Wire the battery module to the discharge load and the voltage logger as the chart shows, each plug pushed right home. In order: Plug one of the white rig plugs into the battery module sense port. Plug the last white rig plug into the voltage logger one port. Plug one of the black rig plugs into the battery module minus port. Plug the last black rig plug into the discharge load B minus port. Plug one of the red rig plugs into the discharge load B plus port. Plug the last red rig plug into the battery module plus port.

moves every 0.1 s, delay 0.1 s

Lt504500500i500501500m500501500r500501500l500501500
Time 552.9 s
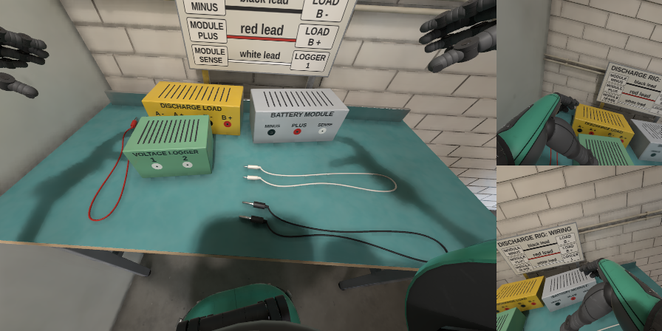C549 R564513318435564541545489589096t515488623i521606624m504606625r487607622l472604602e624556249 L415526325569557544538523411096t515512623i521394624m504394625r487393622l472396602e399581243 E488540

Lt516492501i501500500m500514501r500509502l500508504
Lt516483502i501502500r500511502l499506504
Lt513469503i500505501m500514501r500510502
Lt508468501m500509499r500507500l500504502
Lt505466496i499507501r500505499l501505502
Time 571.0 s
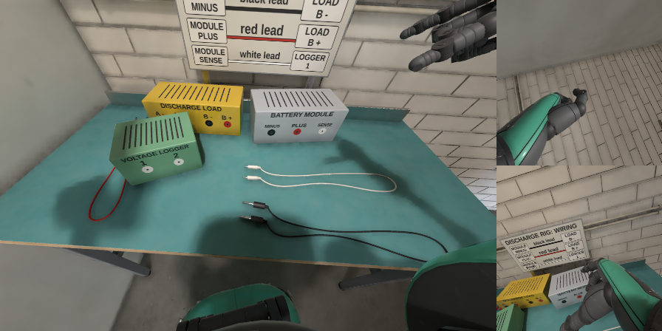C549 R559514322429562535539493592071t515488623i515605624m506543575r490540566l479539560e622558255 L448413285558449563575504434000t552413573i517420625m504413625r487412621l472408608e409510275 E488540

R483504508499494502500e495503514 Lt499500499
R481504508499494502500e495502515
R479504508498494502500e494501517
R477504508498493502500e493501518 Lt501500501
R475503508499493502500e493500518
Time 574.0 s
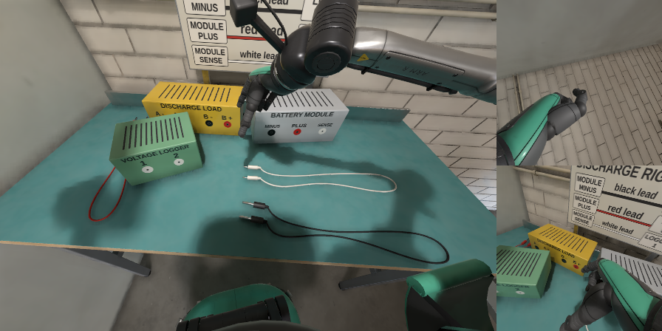C549 R500554338458591497495501600071t515488623i515605624m506543575r490540566l479539560e604522293 L448413285558449563575504434000t552413573i517420625m504413625r487412621l472408608e409510275 E488540

R507508506501502496500e500490498
R507507505501501496500e501493498
R506505504501501497500e500494499
R504504503500501498500e499495500
R502502502500501498500
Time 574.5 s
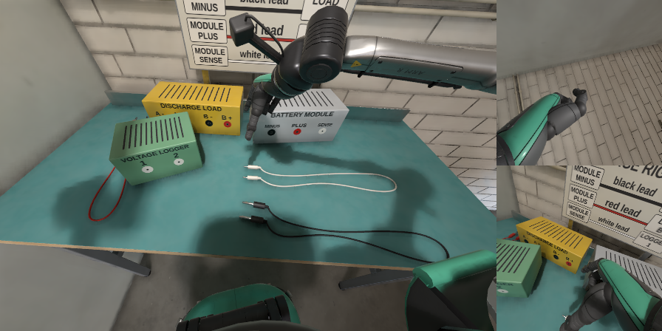C549 R504558341465594499497500600071t515488623i515605624m506543575r490540566l479539560e604518292 L448413285558449563575504434000t552413573i517420625m504413625r487412621l472408608e409509275 E488540

R501501501
hold
Lt499500499
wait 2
Lt499500499
Lt499500500
Lt501500501
B499500499
B491503496
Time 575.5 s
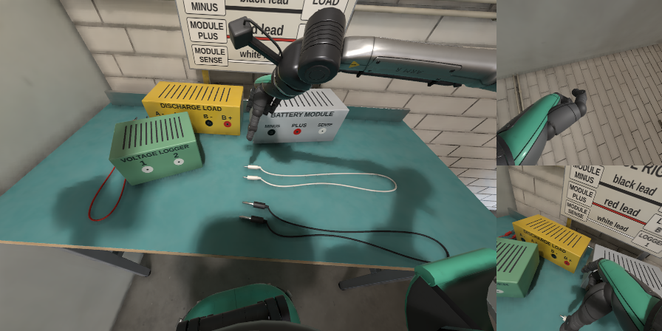C549 R504559341466594499498500600071t515488623i515605624m506543575r490540566l479539560e604518292 L448413285558449563575504434000t552413573i517420625m504413625r487412621l472408608e409509275 E488540

B476508489
B463512483
B458514480
B462513482
B473509487
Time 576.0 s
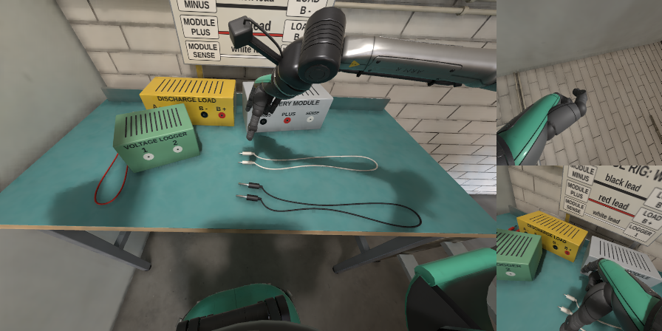C549 R504558342466594500498499600071t515488623i515605624m506543575r490540566l479539560e603519294 L448413284558448563575504434000t552413573i517420625m504413625r487412621l472408608e409510277 E488540

hold
hold
R501503506
hold
hold
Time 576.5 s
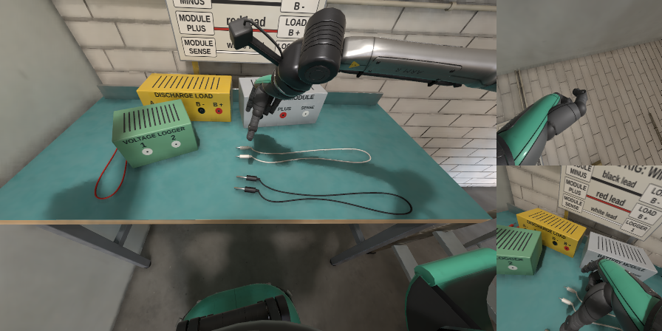C550 R504559341466594499498501600071t515488623i515605624m506543575r490540566l479539560e604518291 L448413286558449563575503434000t552413573i517420625m504413625r487412621l472408608e409509274 E488540

hold
hold
Lt499500499
hold
hold
